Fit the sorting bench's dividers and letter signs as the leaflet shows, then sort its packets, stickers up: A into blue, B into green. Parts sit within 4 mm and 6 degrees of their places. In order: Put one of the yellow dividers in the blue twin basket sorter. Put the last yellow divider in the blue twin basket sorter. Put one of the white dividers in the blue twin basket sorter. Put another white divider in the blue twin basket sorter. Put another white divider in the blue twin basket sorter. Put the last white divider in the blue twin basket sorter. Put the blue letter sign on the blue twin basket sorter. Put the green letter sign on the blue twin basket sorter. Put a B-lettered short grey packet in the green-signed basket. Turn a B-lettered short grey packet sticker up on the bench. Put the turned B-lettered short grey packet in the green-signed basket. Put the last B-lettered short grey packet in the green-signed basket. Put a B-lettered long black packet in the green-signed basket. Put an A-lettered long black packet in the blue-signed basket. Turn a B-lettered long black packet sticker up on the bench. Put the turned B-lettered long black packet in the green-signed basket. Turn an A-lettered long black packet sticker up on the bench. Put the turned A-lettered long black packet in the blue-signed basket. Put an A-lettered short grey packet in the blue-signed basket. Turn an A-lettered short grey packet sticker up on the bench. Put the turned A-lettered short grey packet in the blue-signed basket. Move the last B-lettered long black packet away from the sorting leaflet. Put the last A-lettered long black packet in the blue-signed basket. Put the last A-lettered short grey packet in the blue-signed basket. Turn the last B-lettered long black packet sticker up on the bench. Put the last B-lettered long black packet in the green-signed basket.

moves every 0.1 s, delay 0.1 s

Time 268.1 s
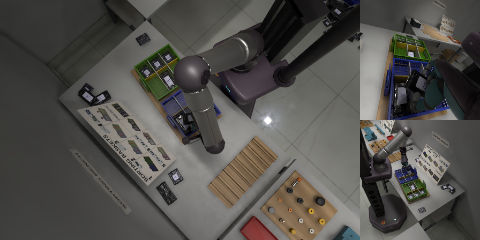C580 R511772296471595513491484598031t516515609i516577608m506545563r490543556l478542550e510657308

R448490544502532516500
R455492548501532516500
R460494553501532516500
R464495557501532516500
R466496559501533516500e486500531
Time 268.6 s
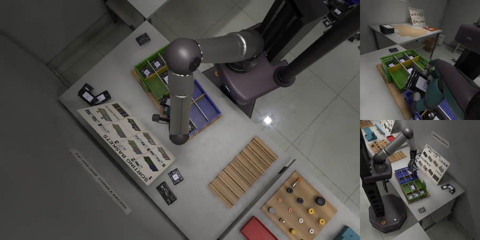C580 R486767319460585534548487587031t516515609i516577608m506545563r490543556l478542550e503654322

R468498558501532515500
R474508549501526513500
R481520537501519509500
R490531521501511505500
R496536509
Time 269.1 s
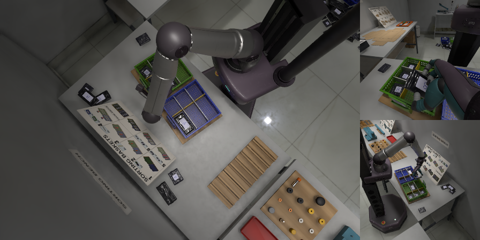C580 R474769340461577551579498562031t516515609i516577608m506545563r490543556l478542550e498656330

R500537502500501501500t500511495i501491498
R501536500
R501529501
R501522501
R501512500
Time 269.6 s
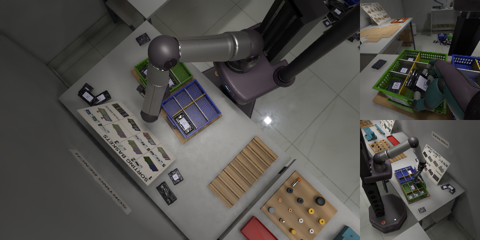C580 R473785342462576554581500558030t516517608i516579608m506545563r490543556l478542550e491669327

R501505500
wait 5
R501499500
hold
hold
R501499500t499504498i501494499
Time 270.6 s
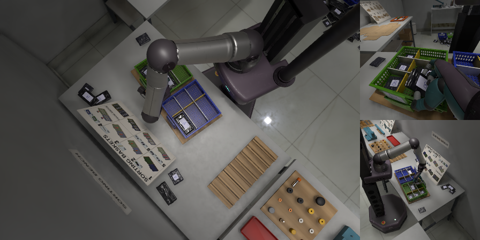C580 R473788342462576553581500558030t516517608i516579608m506545563r490543556l478542550e490671326

R501498500t500499500i500499500
R502496499t500498501i500502504
R503494498t501500500i499501502
R503492498t500498502i500502504
R502491499t499493507i500504505m500499505r500499502l500499501
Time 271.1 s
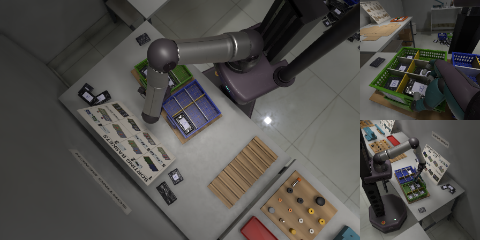C580 R474787341462576553581500558032t516516608i515581611m506545563r490543556l478542550e491671326

R501493500i500503505m500500506r500498506l501498505
Rm500500506r500499504l501499504
Rt500499501m500500506r500499507l501499506
Rm500499505
Rr500499505l500499504
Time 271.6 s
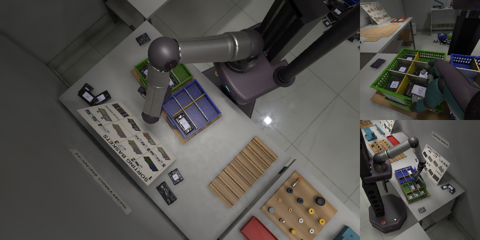C580 R474785341462576553581500558040t515509615i515584616m506544572r490541563l478540557e491669326

R501497501m500500502r500500502
R501487501
R501475500
R500460499499501501500
R501450495499504501500
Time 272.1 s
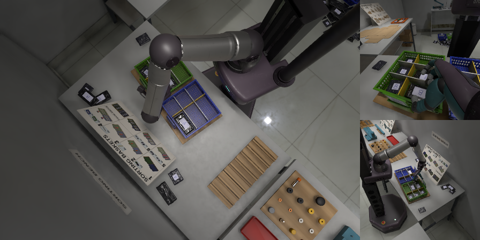C580 R474779340462576553581500558040t515509615i515584616m506544574r490540566l478539559e493665327

R501446482497512504500l501500500
R502448467496521506500
R501454454494529509500
R501460447493534510500
R502464444492537511500
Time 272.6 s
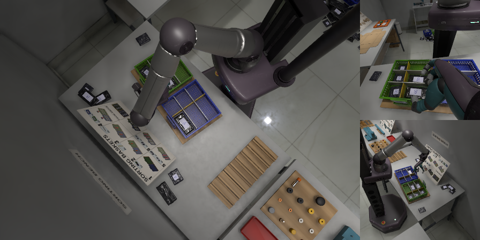C580 R475755326472577558595512529040t515509615i515584616m506544574r490540566l479539559e502651331

R502465443492537511500
R502465443492537511500
R502465443492537511500
R502468443492538511500
R503471443492538511500
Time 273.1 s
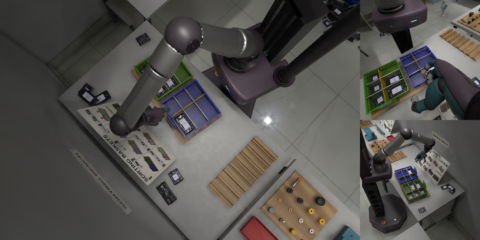C580 R476742303491580559594527478040t515509615i515584616m506544574r490540566l479539559e505648330

R503475444492537511500
R503478445491537511500
R502482446491537511500
R502486445491538511500t500500501i500500501
R503490445491538511500
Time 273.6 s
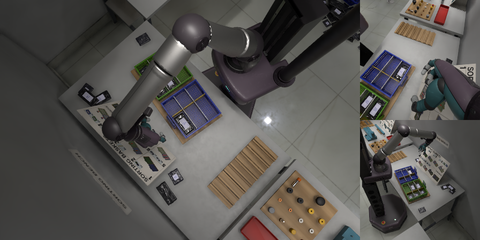C580 R478732277507587549561535429040t515509615i515584616m506544574r490540566l479539559e510644329

R503493445491538511500
R504497445491537512500
R504501446492537512500
R504505445492538512500
R504508445491538511500
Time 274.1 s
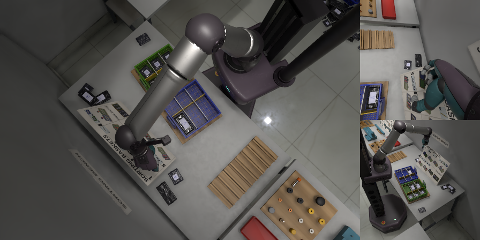C580 R480730252515594531506530405040t515509616i515584617m506544574r490540566l479539559e518639325

R505510445491537512500
R505512446491537512500i500501501
R505515448492536512500
R505520450492534511500
R505528454492531511500
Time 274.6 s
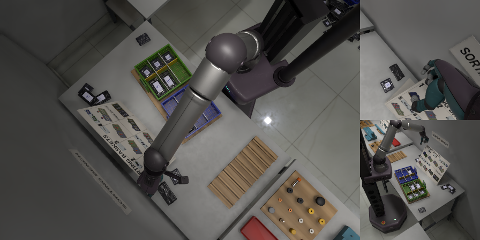C580 R482736227511599512449516415040t516509616i515585618m506544574r490540566l479539559e531638312

R504536458493528510500
R504543467494522508500
R503548476496516506500
R501551486497510504500
R501553493499506503500
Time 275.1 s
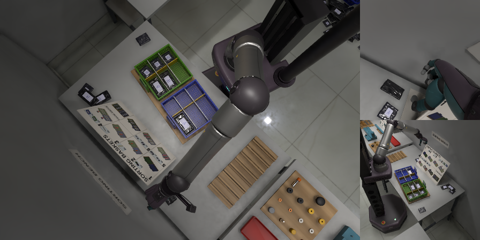C580 R483753211502600501422502438040t516509616i515585618m506544574r490540566l479539559e547650289

R501554497
R501554500
R500554501
R500551502
R500543502
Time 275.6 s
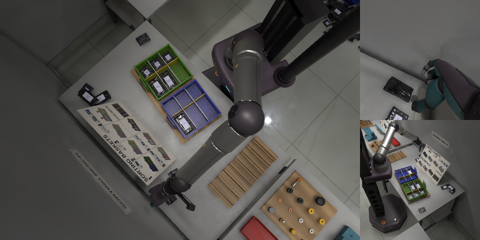C580 R483778209500600501420501440040t516509616i515585618m506544574r490540566l479539559e549666277

R501533502
R501519501
hold
R500500501
hold
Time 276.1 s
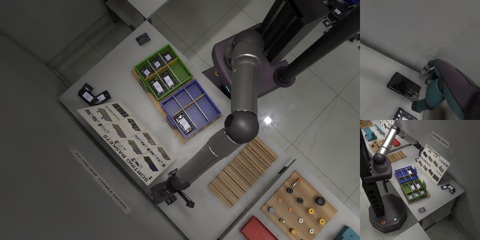C580 R483789209500600501420500440040t516509616i515585618m506544574r490540566l479539559e549675273

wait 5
R506507496
R512517490
R516528486
R515532486
R509529492
